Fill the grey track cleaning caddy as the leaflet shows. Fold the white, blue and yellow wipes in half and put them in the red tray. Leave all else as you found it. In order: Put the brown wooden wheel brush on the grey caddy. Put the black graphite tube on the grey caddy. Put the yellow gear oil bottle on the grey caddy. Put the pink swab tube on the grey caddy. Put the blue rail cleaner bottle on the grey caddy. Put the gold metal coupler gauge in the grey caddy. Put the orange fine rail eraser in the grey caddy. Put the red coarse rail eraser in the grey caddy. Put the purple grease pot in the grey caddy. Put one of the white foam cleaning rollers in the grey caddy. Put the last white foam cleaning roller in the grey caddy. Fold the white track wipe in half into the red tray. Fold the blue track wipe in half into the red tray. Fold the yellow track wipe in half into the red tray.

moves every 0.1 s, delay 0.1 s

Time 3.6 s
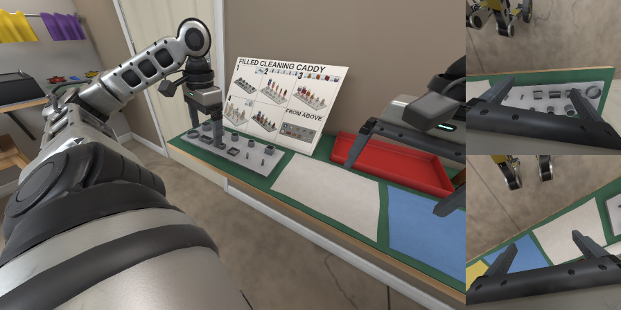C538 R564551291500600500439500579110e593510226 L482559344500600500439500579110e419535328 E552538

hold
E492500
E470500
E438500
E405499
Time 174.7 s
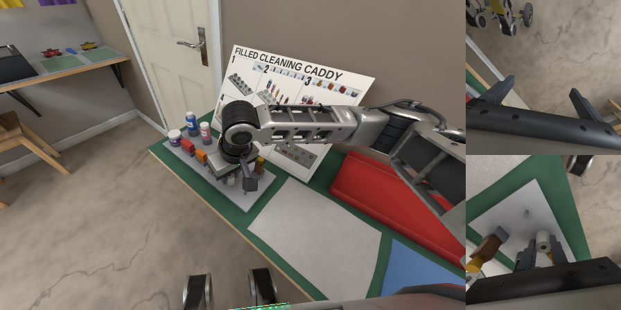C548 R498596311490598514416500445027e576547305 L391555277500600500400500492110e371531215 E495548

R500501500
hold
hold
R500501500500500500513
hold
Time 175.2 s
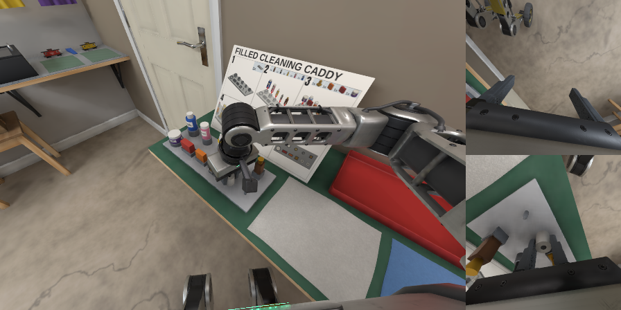C548 R498597311490598515416500445028e576547305 L391555277500600500400500492110e371531215 E495548

hold
hold
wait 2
R500491500
R500481500
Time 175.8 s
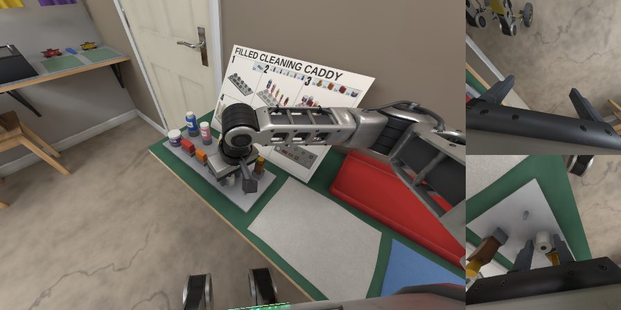C548 R498597311490598514416500445040e576547305 L391555277500600500400500492110e371531215 E495548

R500472500e499483504
R500466500
R503460500
R509459500
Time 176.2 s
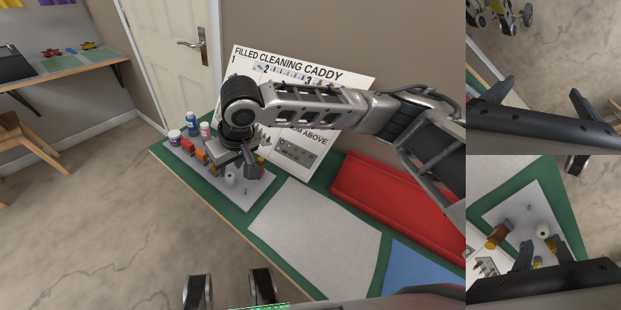C548 R498584311490598515416500445040e575541306 L391555277500600500400500492110e371531215 E495548

R525469502500503500500
R541483503499506500500
R550492504499507499500
R551496503499507499500
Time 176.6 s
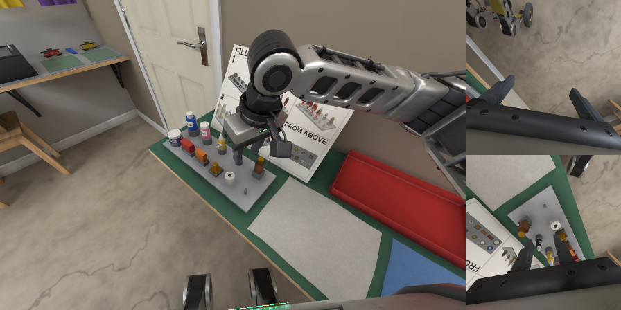C548 R511572312491598515413499450040e584534304 L391555277500600500400500492110e371531215 E495548

R552497502500507499500
R552498500500507499500e545496468
R551498498499507500500e542494464
R549498496499508500500
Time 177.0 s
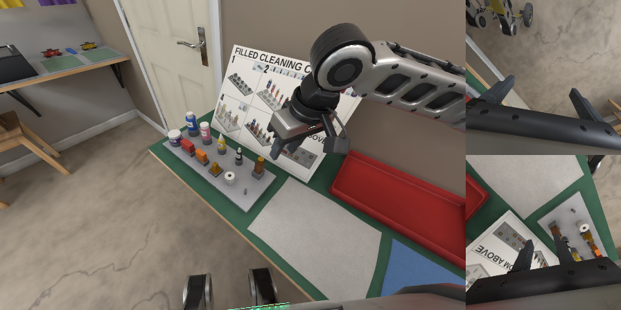C548 R533571313493599515409500459040e604534292 L391555277500600500400500492110e371531215 E495548

R544499495499511500500
R538500494498515499500
R536500494498517499500
R536499494498518500500
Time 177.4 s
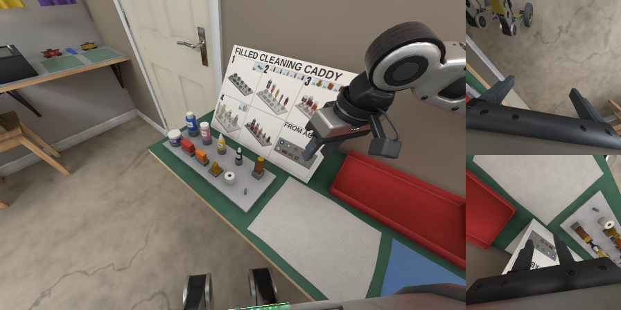C548 R552571310496599514403499477040e618532276 L391555277500600500400500492110e371531215 E495548

R537499492498518500500
R538500492498518500500
R539501491498517500500
R540500490498517500500
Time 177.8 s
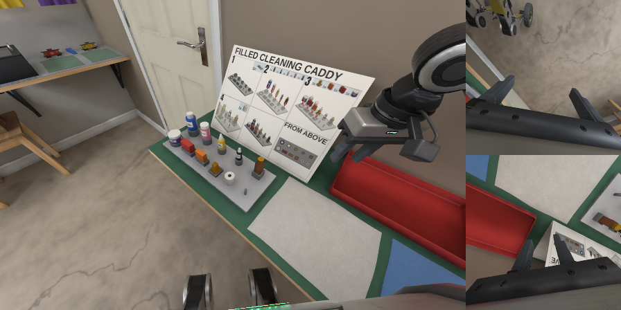C548 R568571307499599512400498503040e625531262 L391555277500600500400500492110e371531215 E495548

R540500489498517500500
R538501488498518500500
R536502487498518500500
R535502486498517499500
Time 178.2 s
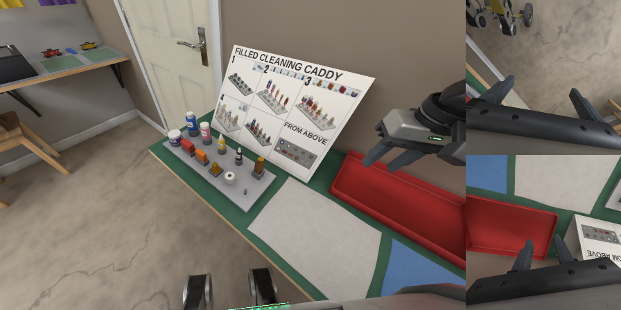C548 R585571302501600509404498529040e630528244 L391555277500600500400500492110e371531215 E495548

R535502484498517499500
R534503482498517500500e499496466
R534505479499518501500e496496463
R534505476499518501500e494496461
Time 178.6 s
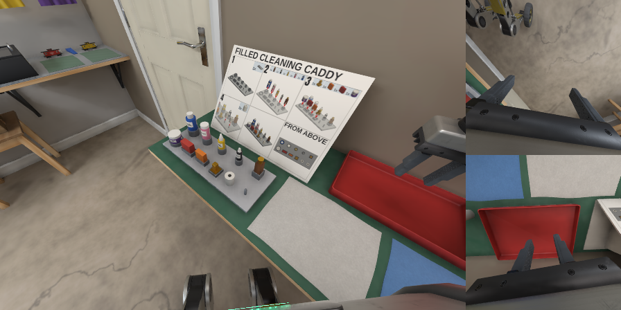C548 R599572295503600506415499553040e630525229 L391555277500600500400500492110e371531215 E495548

R534506472499517501500
R533507471499517501500
R531509468499517501500
R529510466499517501500
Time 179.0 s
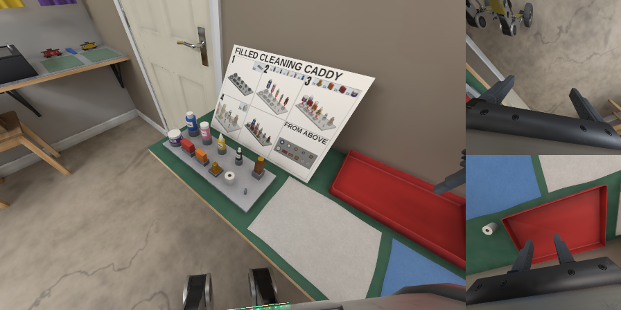C548 R614575283503600504432499573040e626523212 L391555277500600500400500492110e371531215 E495548

R527510464499518501500e482497463
R526510464498518501500e482498466
R526510464499517501500e482500472
R525509465499517501500
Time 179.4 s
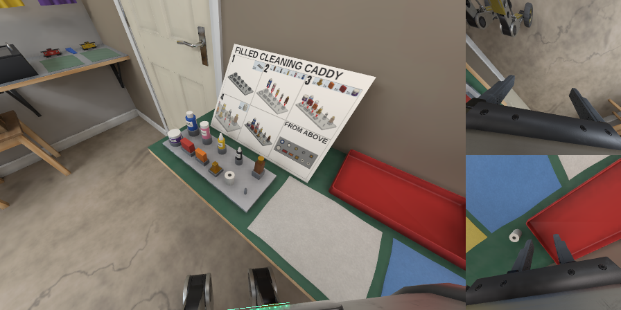C548 R625579267501600502453499588040e619521196 L391554277500600500400500492110e371531215 E495548

R521509469499517501500
R517510475498516501500
R514519480499511501500
R511528485e496507495
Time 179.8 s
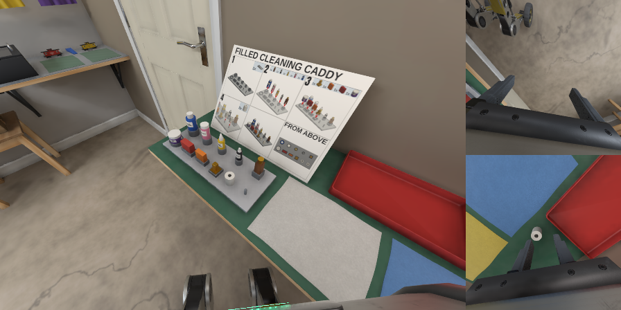C548 R634584255500600500475500597040e612520187 L391555277500600500400500492110e371531215 E495548

R506531491e499508498
R502529497e503508503
R500523500e503506502
R499516501e503504503
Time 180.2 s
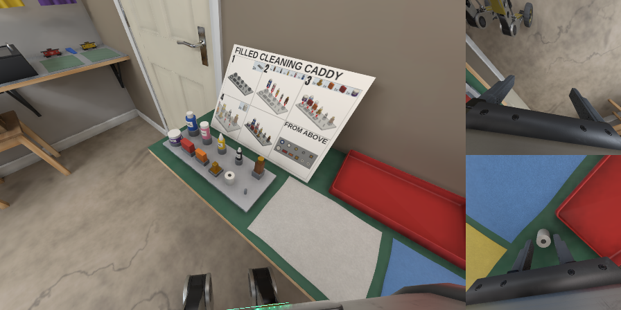C548 R636597252499600500477500597040e612523186 L391555277500600500400500492110e371531215 E495548

R499509500e502502503
Re501500502
hold
hold
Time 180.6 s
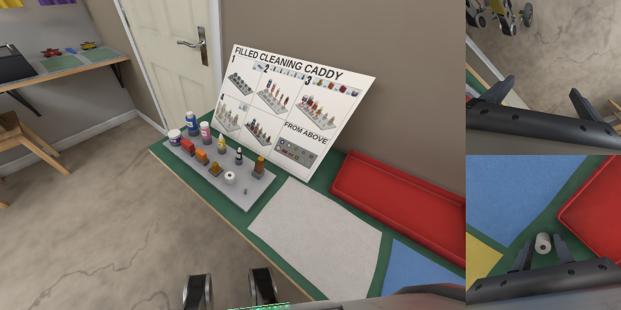C548 R636600252500600500477500597040e613524187 L391555277500600500400500492110e371531215 E495548

R500500500500500500497
hold
R500500500500500500497
R500500500500500500497
R500500500500500500497
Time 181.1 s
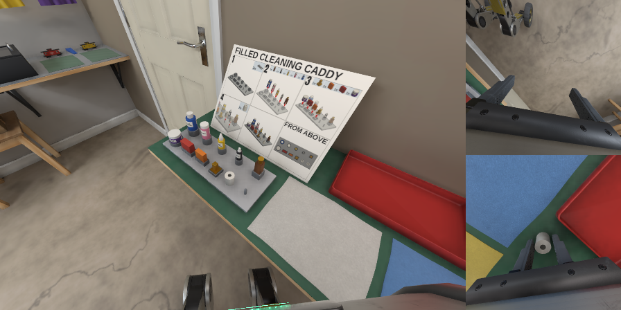C548 R636600252500600500477500597034e612524187 L391555277500600500400500492110e371531215 E495548

R500500500500500500497
R500500500500500500497
R500500500500500500497
R500500500500500500497
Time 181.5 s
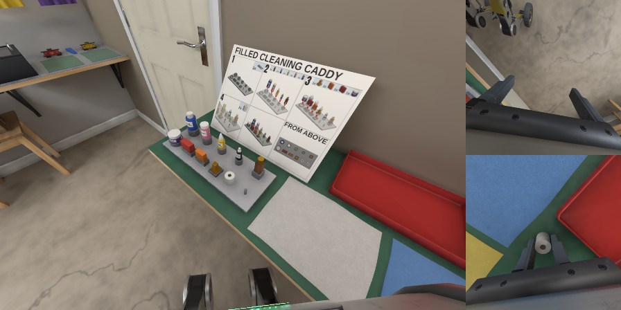C548 R636600252500600500477500597030e613524187 L391555277500600500400500492110e371531215 E495548

R500500500500500500497
hold
R500500500500500500497
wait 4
R500490500
R500480500
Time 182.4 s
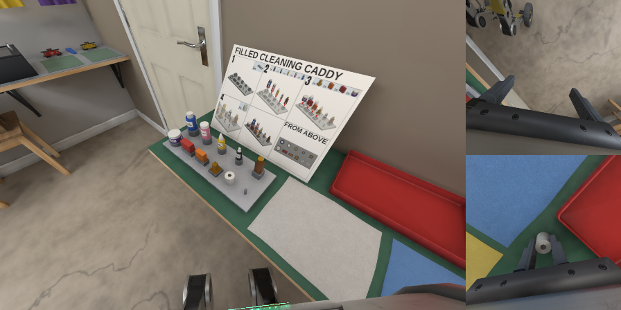C548 R636598252500600500477500597027e612523187 L391554277500600500400500492110e371531215 E495548

R500471500e496496496
R499467502
R493468510500497500500
R487474518499494500500
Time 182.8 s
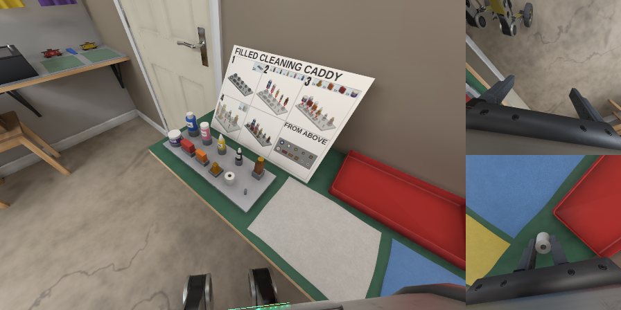C548 R636587253500600500477500597027e611522185 L391555277500600500400500492110e371531215 E495548

R481483527500489500500
R477490532500484500500
R474492537500482500500e520504527
R472492540500482500500e522506534
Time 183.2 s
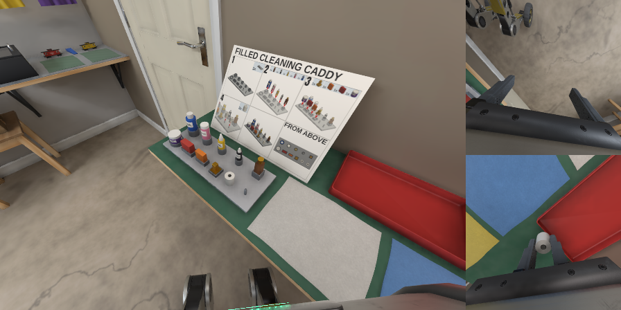C548 R627580265500600500459500591027e616520192 L391555277500600500400500492110e371531215 E495548

R470493540500482500500e521504538
R469493539500482500500e520506542
R467493536500482500500
R465494533500482500500
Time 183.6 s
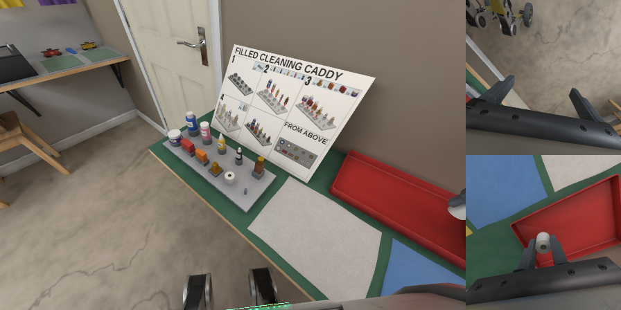C548 R614577281500600500436500577027e625523208 L391555277500600500400500492110e371532215 E495548

R462495528500482500500
R460496525501482501500
R461497520501482501500
R461497516500482500500
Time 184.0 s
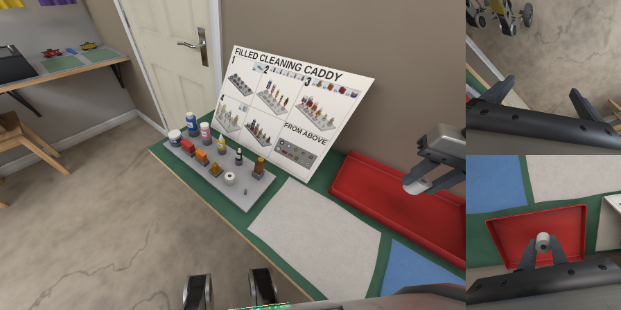C548 R598575293500600500418500557027e630525227 L391555277500600500400500492110e371531215 E495548

R460498513500482500500
R458499510500482500500
R456499507500482500500
R455499505500482501500
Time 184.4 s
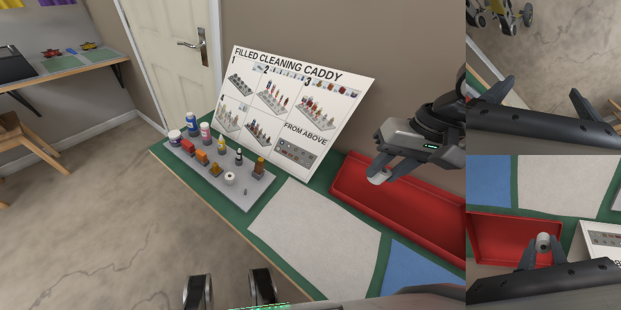C548 R580574298501600500406501533027e630528244 L391555277500600500400500492110e371531215 E495548

R454500504500482501500
R455500503500482500500
R457500503500482500500
R459501502500482500500
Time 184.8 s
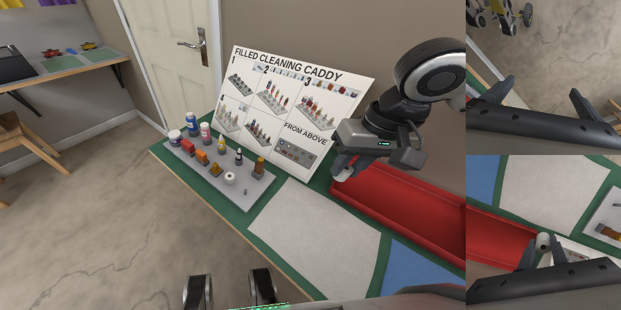C548 R561574300500600500400500506027e624532264 L391555277500600500400500492110e371531215 E495548

R459502502500483501500e476504539
R459502502500484501500e471500538
R455502502500489500500
R450504502500493500500
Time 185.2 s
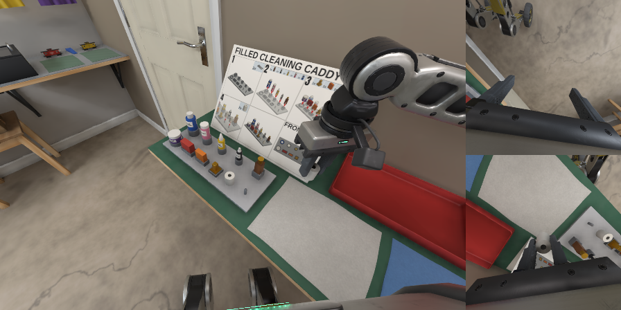C548 R543574301500600500402500482027e613534282 L391555277500600500400500492110e371531215 E495548

R448506501500494501500
R448507500500494501500
R452508500500494501500
R457511500500494501500
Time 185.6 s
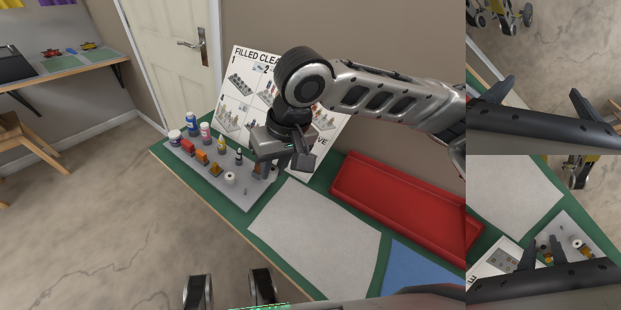C548 R521577301500600500404500473027e594536299 L391555277500600500400500492110e371531215 E495548

R471517500
R484522500
R494522500
R498517500
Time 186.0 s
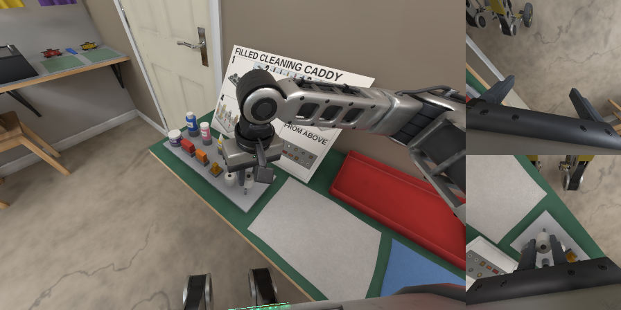C548 R510585301500600500405500469027e581540304 L391555277500600500400500492110e371531215 E495548

R500509499
R501503500
hold
hold
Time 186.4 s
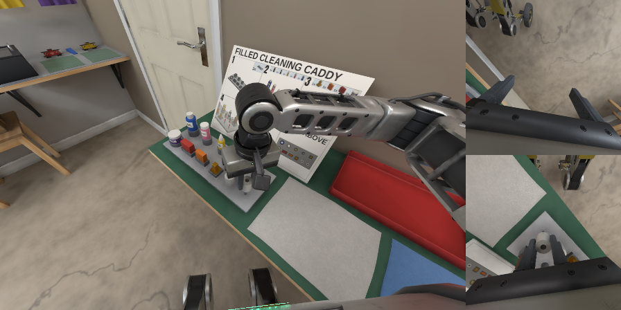C548 R510588301499600500405499469027e581543304 L391555277500600500400500492110e371531215 E495548

R499501500
R499503500
R499504500
R500504500
R500503500
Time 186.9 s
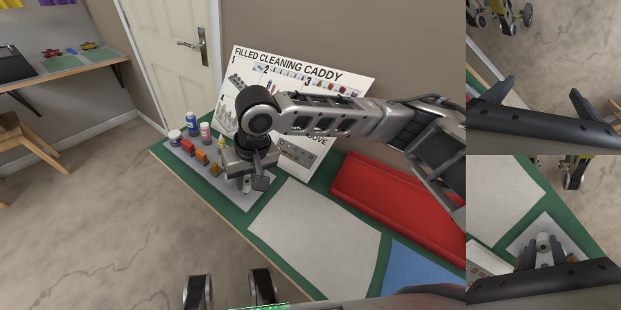C548 R509589301499600500405499469027e581543304 L391555277500600500400500492110e371531215 E495548

hold
hold
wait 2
R500501500
R500504500
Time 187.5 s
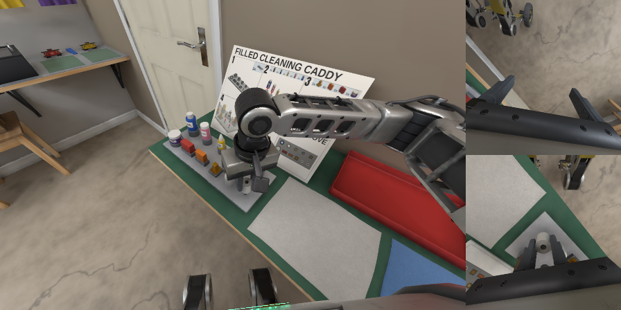C548 R509590301499600500405499469027e581544303 L391555277500600500400500492110e371531215 E495548

R500506500
R501506500
R500506500
R500507500
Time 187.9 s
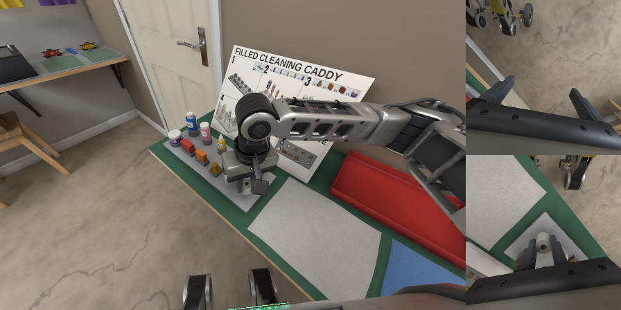C548 R510593301499600500405499469027e582545303 L391555277500600500400500492110e371531215 E495548

R500507500
R500507500
R500506500
R500506500
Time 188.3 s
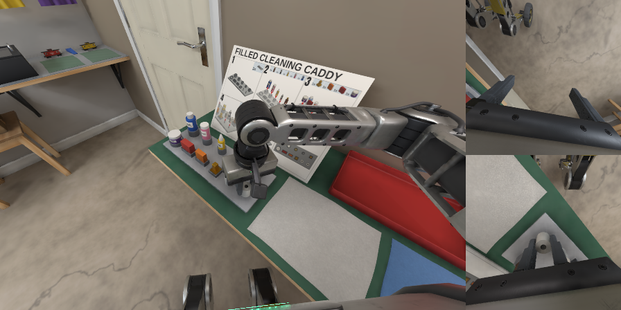C548 R509596301499600500405499469027e582546303 L391555277500600500400500492110e371531215 E495548

R500506500
R500504500
hold
hold
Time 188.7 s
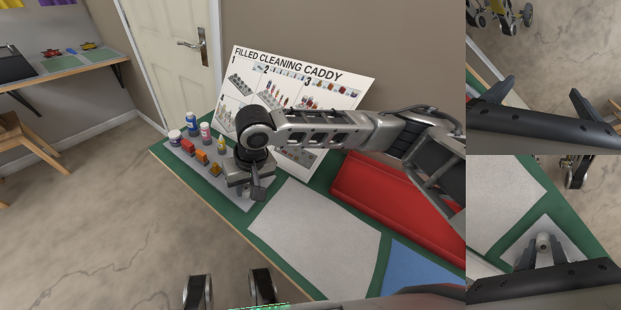C548 R509597301499600500405499469027e582547302 L391555277500600500400500492110e371531215 E495548

R500501500500500500515
hold
hold
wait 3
R500491500
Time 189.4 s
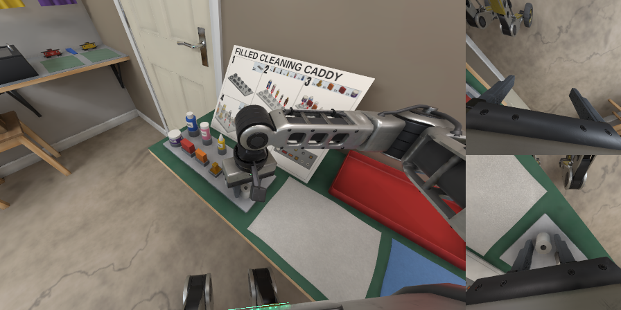C548 R509597301499600500405499469042e582548302 L391555277500600500400500492110e371531215 E495548

R500481500e498486504
R500472500e497482505
R499468500500500500510
R493467499499498500500
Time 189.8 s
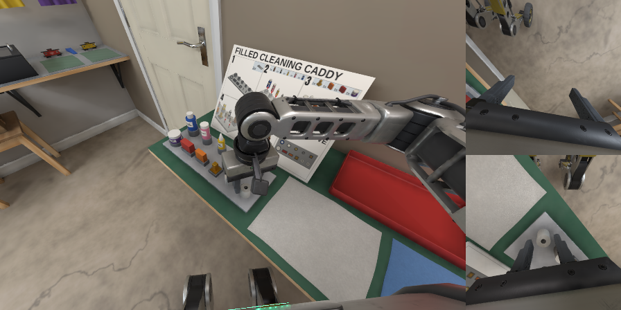C548 R509590301499600500405499469042e582542304 L391555277500600500400500492110e371531215 E495548

R487469498500496500500
R486479498500491500500e485482506
R489490498500486500500e489481505 Le501500499
R489496498500483500500e490487504
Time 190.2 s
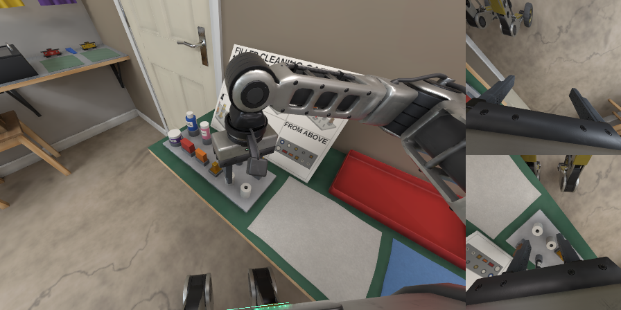C548 R505578301499600500407499462052e577536306 L391555277500600500400500492110e371531215 E495548

R487497498500482500500
R485495498500483500500
R484496497500483500500
R482496497500483500500
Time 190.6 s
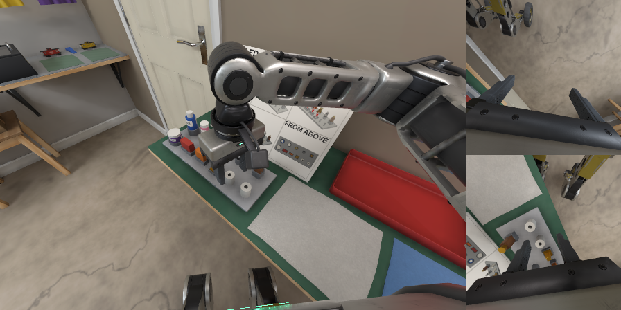C548 R500575300499600499420499440052e571531308 L391554277500600500400500492110e371531216 E495548

R482496497500483500500
R482496497500483500500
R482496497501483500500
R482496497501483500500
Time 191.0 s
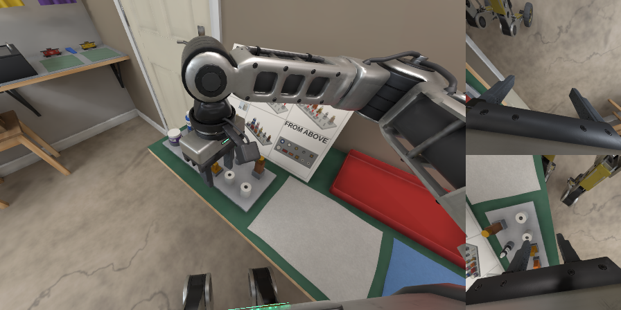C548 R492573299500600499438499422052e563530309 L391554277500600500400500492110e371531216 E495548

R482496498500483500500
R482495498500483500500
R482495497500483500500
R482496497500483500500
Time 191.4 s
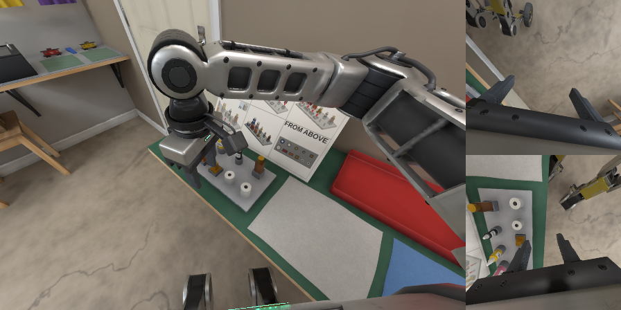C548 R484571297500600500460500408052e554529309 L391554277500600500400500492110e371531216 E495548

R482496497500483501500
R483496497500483501500
R483496497500483500500
R484496498501484500500
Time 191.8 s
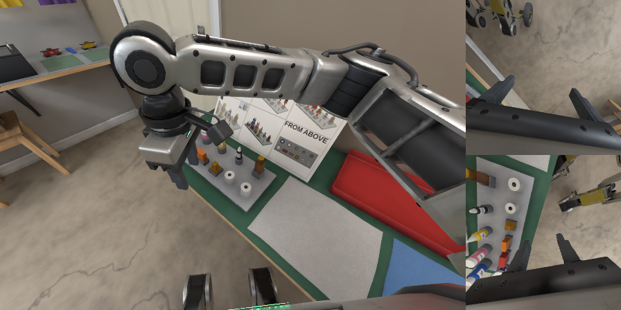C548 R477569296500600500484499401052e547528309 L391554277500600500400500492110e371531216 E495548

R486496498501487500500
R492498499500493500500
hold
R500500500
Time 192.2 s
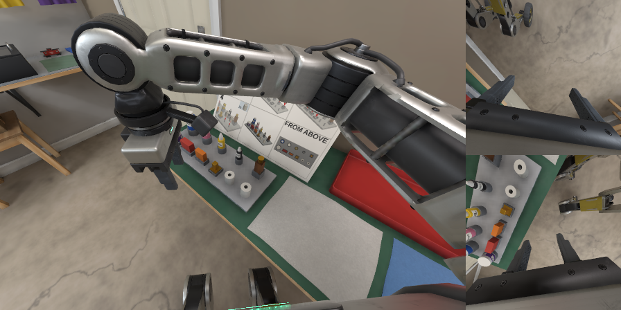C548 R471568295500600500503500400052e541527308 L391554277500600500400500492110e371531216 E495548

hold
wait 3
L501501500500501500500
L501502501500502499500
L501503501500503499500
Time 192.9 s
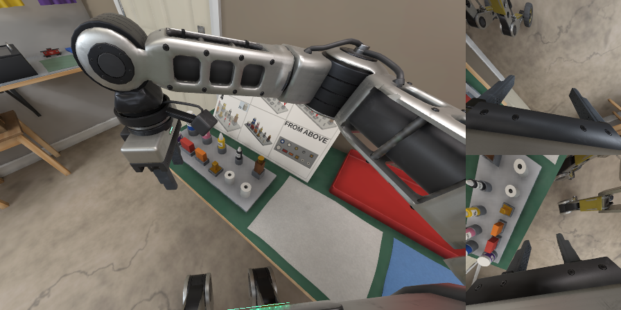C548 R471568295500600500503500400052e541527308 L392554277500600500400500492110e371531216 E495548

L502503501500503499500
L503503501500504499500
L503503501501504499500
L503504502501505498500
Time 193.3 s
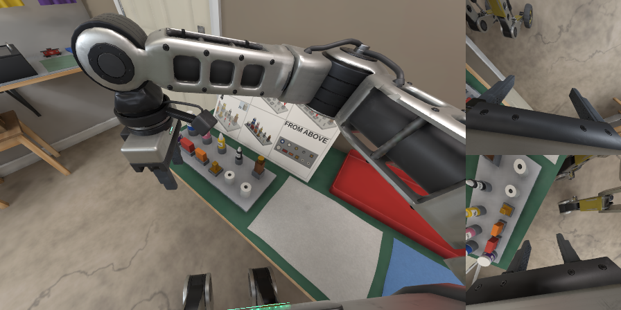C548 R471568295500600500503500400052e541527308 L392555277502600500400502497110e371531215 E495548

L503505503500506498500
L504505503500506498500
L505505503501507498500
L506506503501508498500
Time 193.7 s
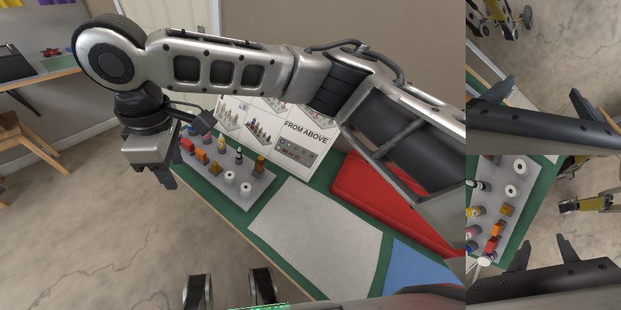C548 R471568295500600500503500400052e541527308 L394557278504600500400504505110e371531215 E495548

L507506504501508498500
L507506504501509498500
L508506505501510498500
L509507505501510498500
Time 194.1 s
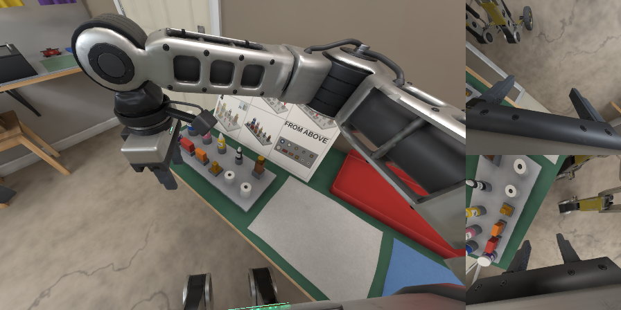C548 R471568295500600500503500400052e541527308 L397560280507600501402507518110e371531216 E495548

L510507505501510497500
L510506506502511497500
L511505506502512498500
L511506507502513498500
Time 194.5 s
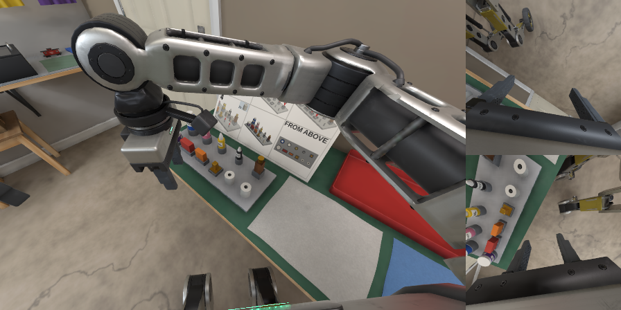C548 R471568295500600500503500400052e541527308 L401562282511599502406510533110e371531217 E495548

L512506507502513498500
L512505507502513499500
L513504507502514499500e500495509
L512504507502514499500e499494509
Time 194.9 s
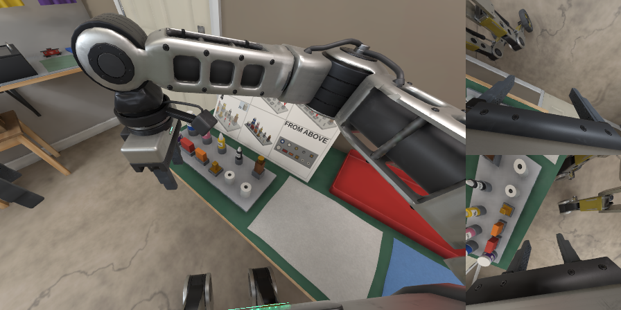C548 R471568295500600500503500400052e541527308 L406565285514599502415511551110e371530220 E495548

L513504506502514499500e500494510
L513504506502514500500e500494510
L512503506502514500500e501493511
L511502506502514500500
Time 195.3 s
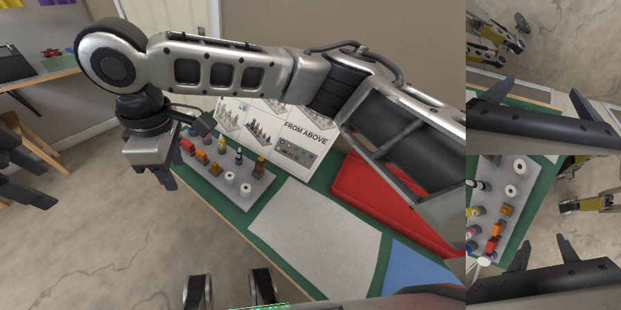C548 R471569295500600500503500400052e541527308 L411567288515599501428510568110e371528225 E495548

L511502506502514500500
L511502505502514501500
L510502505502513502500
L509501504501513502500e502489509
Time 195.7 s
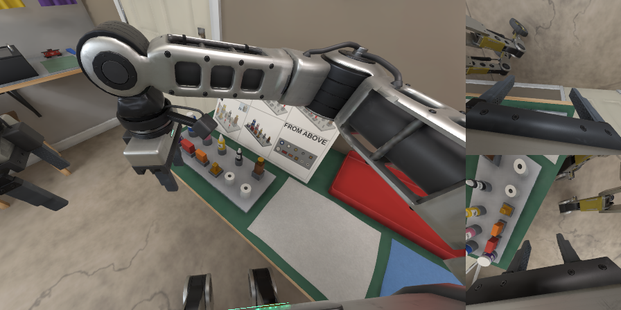C548 R471570295500600500503500400052e541527308 L416569290515599501444508582110e371526229 E495548

L508501503501513502500e503479507
L507500504502512502500
L506500503501512502500
L506501502500511502500
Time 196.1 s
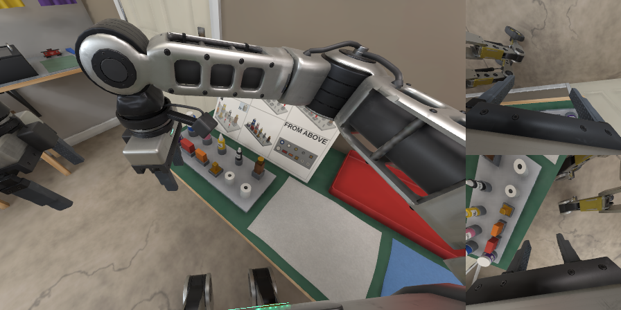C548 R471569295500600500503500400052e541527308 L420569292512599501460504591110e372519233 E495548

L504501502501510502500
L503501502501510503500
L503500501501509503500
L502500501500508503500
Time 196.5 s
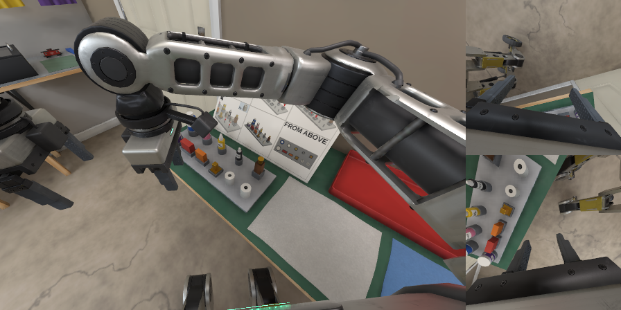C548 R471569295500600500503500400052e541527308 L422569293508600500475502597110e373516237 E495548

L501500501500508502500
L500501501500507502500e505477500
L500501501501506502500
R500500500 L500499501501505502500
